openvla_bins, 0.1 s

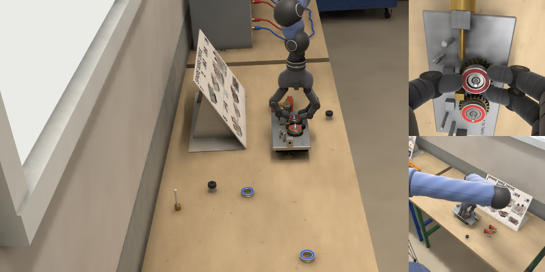R 297 -60 2051, 4 87 49, 100 0 -8, 28, tips 0 -29 159, 15 21 160, -15 23 160. Base. Camera 1124, -8 -85 -52

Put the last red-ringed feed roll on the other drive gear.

128 128 128 128 128 128 23 128 127 129 128 129 128 128 129 128 128 128 128
